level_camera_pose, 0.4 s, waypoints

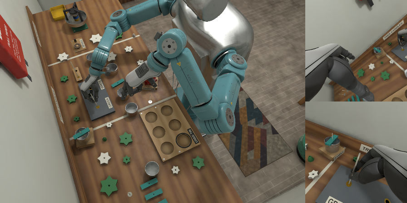R -293 931 530, 20 89 -41, -90 1 -43, 0, tips 15 39 124, 16 54 126, 6 43 71. L -47 620 388, 0 100 0, 90 0 43, 72, tips 15 12 123, 16 -106 124, 6 -44 75. Base. Camera 1017, 0 87 49, 100 0 0
R427733382520589459410501457000t500500500i500500500m500500500 L488655347500600500590500543072t500500500i500500500m500500500 B500500500

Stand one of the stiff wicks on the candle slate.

Rt500504499i500497499 Lm500501501
